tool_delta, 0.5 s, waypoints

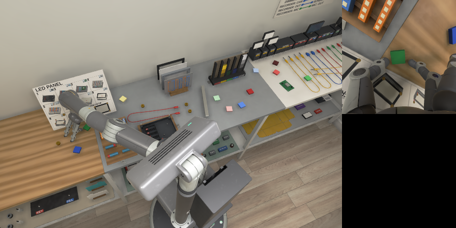R -561 1302 758, 0 100 -1, -59 -1 -81, 50, tips 0 -38 176, 30 125 157, 0 36 179, -30 125 157. Base. Camera 1334, 0 84 54, 100 0 0

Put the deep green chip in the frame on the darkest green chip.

R499499511500500500472t500510500i500500500m500489500r500500500 B500500500
